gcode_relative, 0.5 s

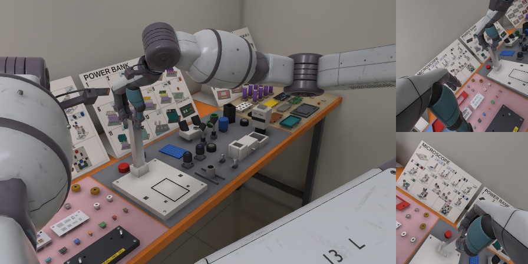R 833 135 193, 0 -1 -100, 100 2 0, 16, tips 22 40 153, 30 77 154, 6 77 155. L 726 419 224, 0 0 -100, -94 34 0, 119, tips 22 14 152, 30 -130 154, 6 -130 154. Base. Camera 129 645 608, 59 -66 -47, -75 -66 -2

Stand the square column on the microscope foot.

T1 G91 G1 X-0.1 Y-0.1 Z-11.4 A0.0 B0.0 C0.0 S1.6
